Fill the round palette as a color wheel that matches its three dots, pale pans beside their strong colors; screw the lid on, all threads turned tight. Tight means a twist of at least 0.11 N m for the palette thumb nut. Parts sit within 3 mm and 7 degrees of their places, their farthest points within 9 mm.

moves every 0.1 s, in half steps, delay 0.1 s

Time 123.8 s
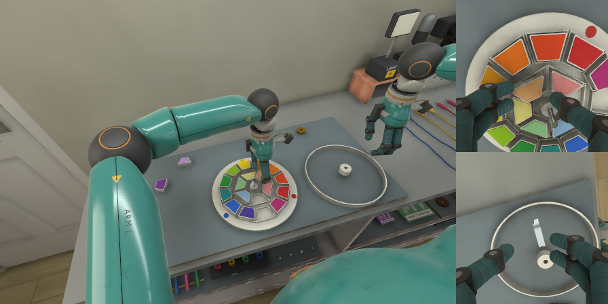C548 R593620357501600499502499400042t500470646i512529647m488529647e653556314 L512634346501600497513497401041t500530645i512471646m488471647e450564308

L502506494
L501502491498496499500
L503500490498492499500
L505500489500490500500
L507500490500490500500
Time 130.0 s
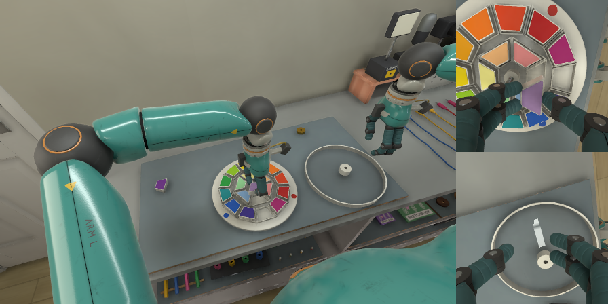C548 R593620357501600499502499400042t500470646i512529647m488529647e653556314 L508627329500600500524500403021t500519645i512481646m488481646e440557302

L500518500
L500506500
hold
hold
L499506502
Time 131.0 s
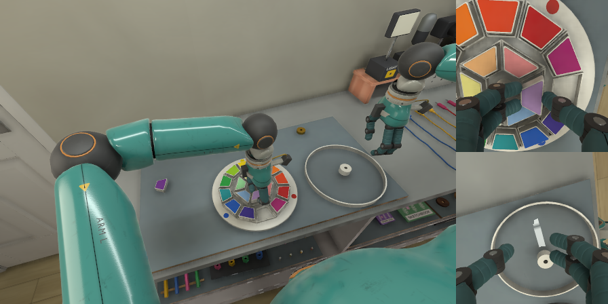C548 R593620357501600499502499400042t500470646i512529647m488529647e653556314 L508636329501600501523500403021t500519645i512481646m488481646e440562303

L501514498
L501508498
hold
hold
Lt500496499i500503499m500503499
Lt500501500i500501500m500501500
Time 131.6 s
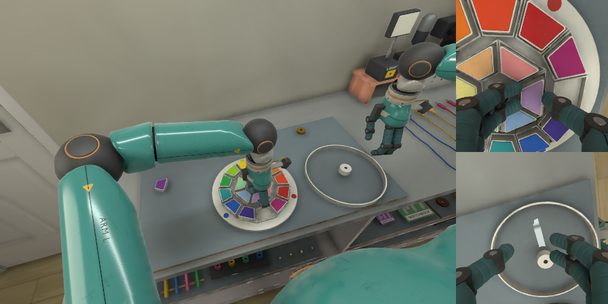C548 R593620357501600499502499400042t500470646i512529647m488529647e653556314 L509637329501600501523501403022t500520645i512481646m488481646e440562303

Lt500502500i500498500m500498500
hold
L500500500
L500494500
L500478500
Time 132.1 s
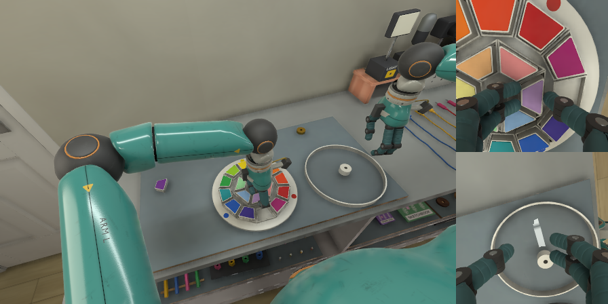C548 R593620357501600499502499400042t500470646i512529647m488529647e653556314 L509637329501600501523500403025t500522645i512479646m488479646e440562303

L500456500
L497446500t500508500i500491500m500491500e500464490
L494448501499498502500i500490500m500489500
L476462505499488502500i500493500m500493500
L449480513500476500500t500503500
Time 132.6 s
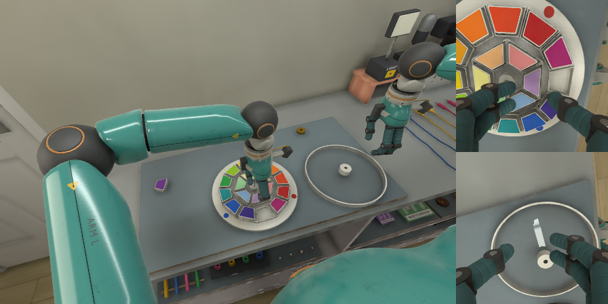C548 R593620357501600499502499400042t500470646i512529647m488529647e653556314 L505624330500600500529500404041t500529645i512471646m488471646e438555300

L417492519500460500500
L391498525500448500500
L376500529500440500500
L369502528500438500500e439500444
L369506528500436500500e448498445
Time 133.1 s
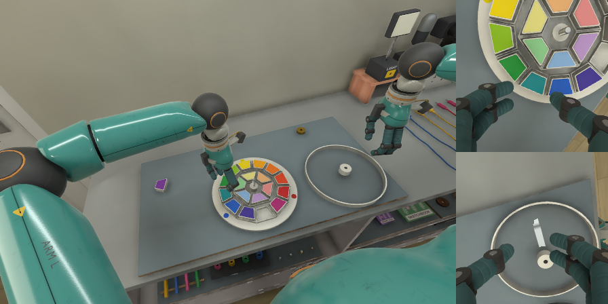C548 R592620357501600499502499400042t500470646i512529647m488529647e653556314 L478624337501600500568500426042t500530645i512471646m488471646e422556287

L370514530499436502500
L370526530499438502500
L369538531502438501500
L379542528502442501500
L396538524500450503500
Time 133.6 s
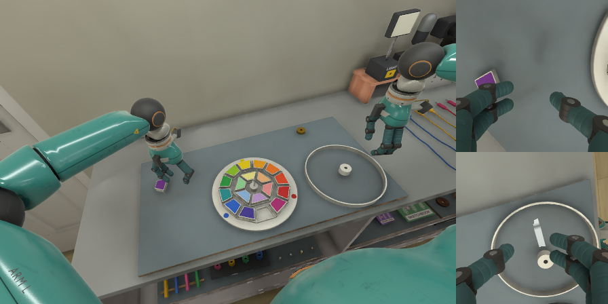C548 R592620357501600500502499400042t500470646i512529647m488529647e653556314 L443631345501600500597499476042t500530645i512471646m488471646e412561278

L424528517500464503500
L457516508502480501500
L482506504502490501500
hold
L502502501500500500500
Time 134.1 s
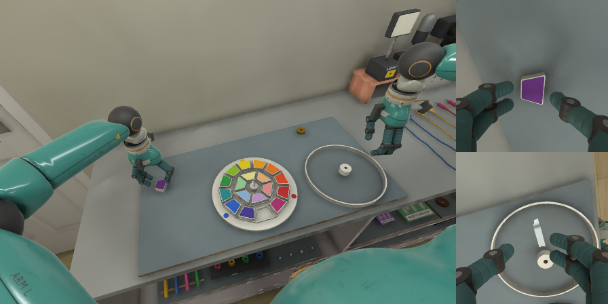C548 R593620357501600499502499400042t500470646i512529647m488529647e653556314 L432636348500600501600501495042t500530645i512471646m488471646e411564277

hold
hold
hold
L501506498500502500500
L501516498e502500504
L500522500
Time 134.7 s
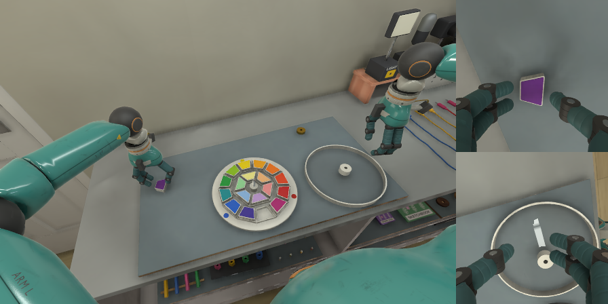C548 R593620357501600499502499400042t500470646i512529647m488529647e653556314 L432637348500600500600500494042t500530645i512471646m488471646e411564277

L502520501t500497500i500503500m500503500
L500518500i500501500m500502499
L500508500i500502500m500503500
Lt500495500i500504500m500504500
Lt500495500i500504501
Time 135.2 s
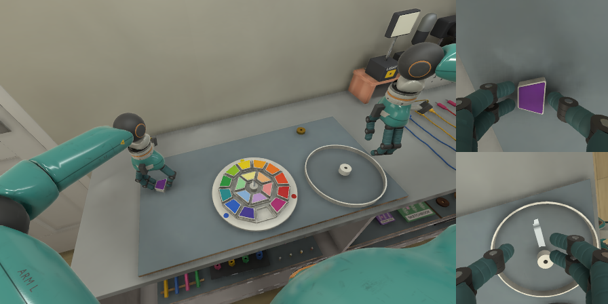C548 R592620357501600499502499400042t500470646i512529647m488529647e653556314 L433641348500600501600500494036t500526645i512473646m488474646e411565278

Lt500495500m500504500
Lt500495500i500504500m500504500
Lt500501500i500505500m500504500
Lt500499500i500502500m500501500
Lt500495498i500503499m500503499
L500502500t500490497i500504498m500504499
Lt500490497i500506498m500505499
L500500500i500507498m500506498
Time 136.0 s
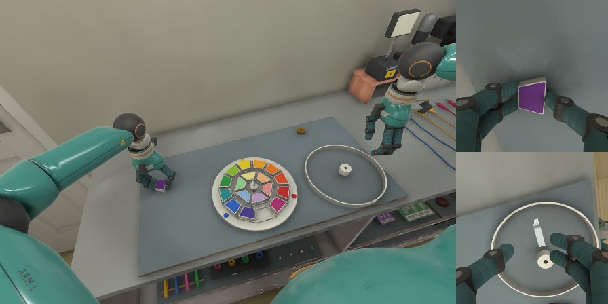C548 R593620357501600499502499400042t500470646i512529647m488529647e653556314 L433641348500600501600500494028t500522645i512477646m488477646e411565278

L507498497500504500500
L520494492500510500500
L550482482500524500500
L580470471500538500500
L606464463498548499500
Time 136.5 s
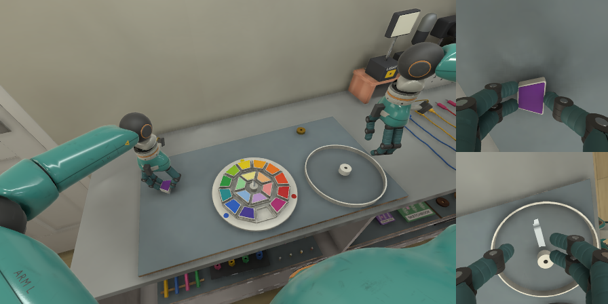C548 R593620357501600499502499400042t500470646i512529647m488529647e653556314 L445636343500600501596501473027t500522645i512477646m488477646e411563277

L622464457498554499500
L629472455498558499500e526476526
L630482453498560499500e533476533
L628492452498560499500
L629498455500558500500
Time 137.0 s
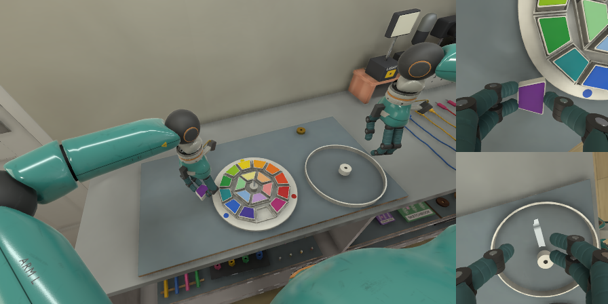C548 R593620357501600499502499400042t500470646i512529647m488529647e653556314 L476631331500600500572500430027t500522645i512477646m488477646e419557285

L628500456500558500500
L626500455500558497500
L614504459500552497500e570500553
L596508466498544499500e568500546
L562508478500530500500e548498530
